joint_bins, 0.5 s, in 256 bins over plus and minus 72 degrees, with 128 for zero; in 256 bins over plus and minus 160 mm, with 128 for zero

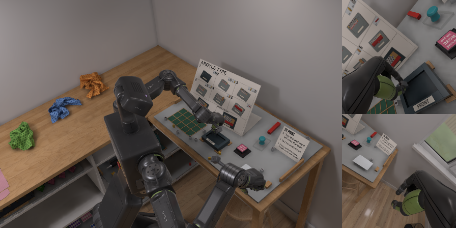R joints 102 100 -68 121 -79 83 -170, 338 -402 317, 0 0 -100, 97 26 0, 5, tips 15 32 125, 15 62 126, 7 43 74, -10 40 66, -22 39 60. L joints 84 31 -99 110 -135 94 -87, 485 133 87, -5 19 -98, -97 -26 0, 1, tips 15 -35 125, 16 -57 126, 7 -45 64, -10 -42 57, -22 -41 52. Torso joints 456. Base. Camera -121 -1043 1438, 22 70 -67, 92 -39 -11

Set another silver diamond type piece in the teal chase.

128 128 128 128 128 128 128 14 128 128 128 128 128 128 128 128 128 128 128 128 128 128 128 126 126 127 124 127 129 132 0 128 128 128 128 128 128 128 128 128 128 128 128 128 128 128 128 128 128 128
